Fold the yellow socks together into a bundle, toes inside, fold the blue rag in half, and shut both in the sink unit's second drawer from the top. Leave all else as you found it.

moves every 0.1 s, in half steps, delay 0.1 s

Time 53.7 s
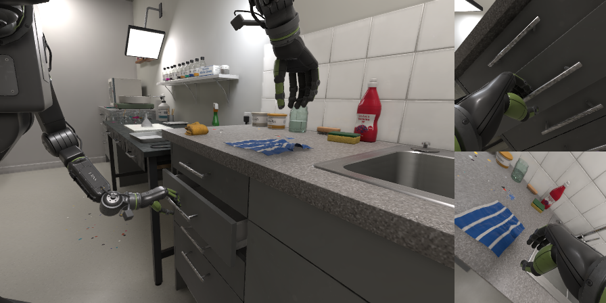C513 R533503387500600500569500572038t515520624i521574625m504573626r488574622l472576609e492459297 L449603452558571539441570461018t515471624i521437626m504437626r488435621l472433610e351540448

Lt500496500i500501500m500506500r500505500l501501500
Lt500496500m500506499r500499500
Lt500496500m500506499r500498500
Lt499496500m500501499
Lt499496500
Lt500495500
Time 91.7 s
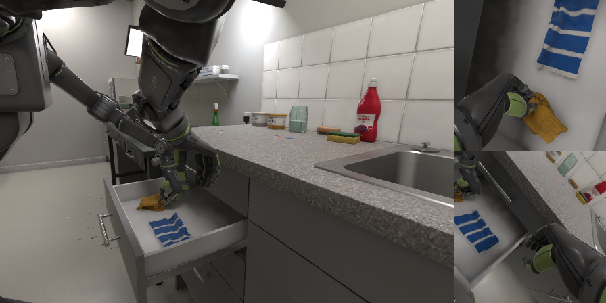C513 R478552379500600500558500581024t515527624i521566625m504566625r488567621l472568609e491473294 L436601462449586505415449509002t514465625i522448626m503448627r487452622l472450609e375513478

L494464500500500494500t501514499i499482500m501484499r499479501l500477500
L489448500499498490500t501517500i500482499m501485499r501486500
L482436501499496484500t500510500i500490499m500490499r501492499l501493499
L470438498498492477500t500503500i500497499m500495500r501495499l501498499e433466531
L459446495498486474500
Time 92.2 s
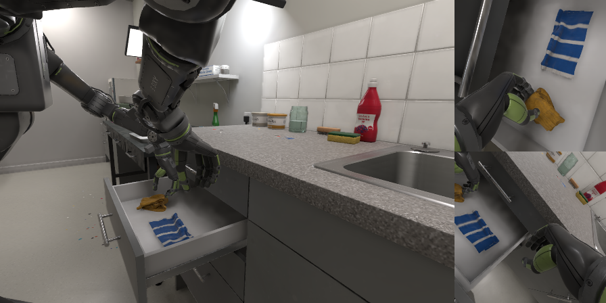C513 R478552379500600500558500581024t515527624i521566625m504566625r488567621l472568609e491473294 L433588462458590504410457507037t515479624i521427625m504428625r488431622l472426610e367508483

L452454493498480474500i500501500
L452462493498478474500
L454466492501478475500
L452466490502478473500
L451468489502478473500
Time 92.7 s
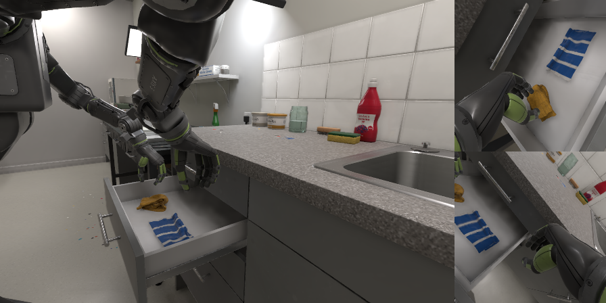C513 R478552379500600500558500581024t515527624i521566625m504566625r488567621l472568609e491473294 L422578460481598498402481490036t515479624i521428625m504427625r488427622l473426609e344500487

L451468489504478475500
L454468489505478476500
L456470489506480478500
L466476491505484482500
L479484495505490487500
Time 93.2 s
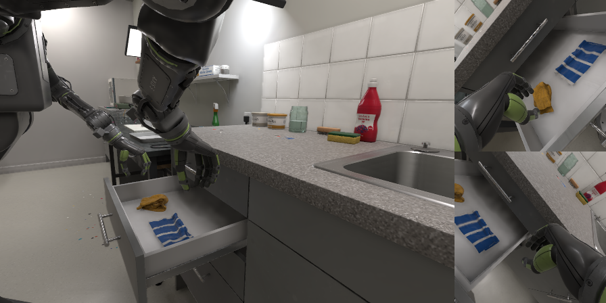C513 R478552379500600500558500581024t515527624i521566625m504566625r488567621l472568609e491473294 L410570457504600501405504470036t515479624i521428625m504427625r488427622l473426609e325493484

L490492498
hold
L500498500500500500500
hold
L497500497t500496500i500504500m500505500r500505500l500505500
L487502493502496493500
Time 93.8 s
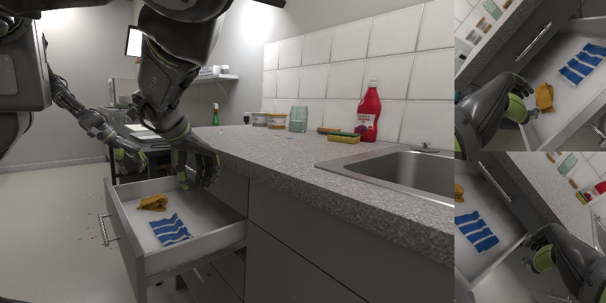C513 R478552379500600500558500581024t515527624i521566625m504566625r488567621l472568609e491473294 L409568456508600503406509468035t515478624i521428625m504428625r488428622l473426609e322491483

L476504487506492486500t500496500m500505500r500505500l500505500
L462506478509490480500t500496500i500504500m500504500r500503500l500503500
L453508470511486473500
L449508469512484469500t500497500i500501500
L449508466514486471500i500501500e479528475
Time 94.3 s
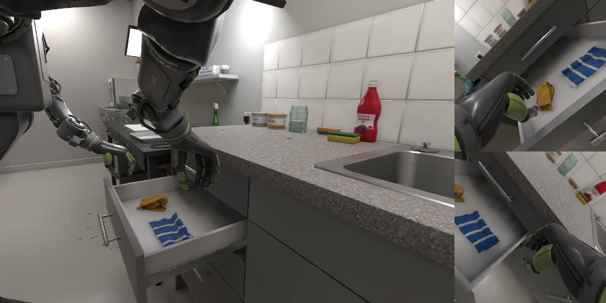C513 R478552379500600500558500581024t515527624i521566625m504566625r488567621l472568609e491473294 L401570452524596511412527460023t515473624i521434625m504435625r488434622l473432609e317493480

L450508467515486472500t500495499i500502500m500502500e485538470
L451510466516484471500t500501500i500499500m499500500e483546464
L451512466516486471500t500501500i500500501m500499500
L451516466516488471500m500499500
L450528467519492471500i500501500
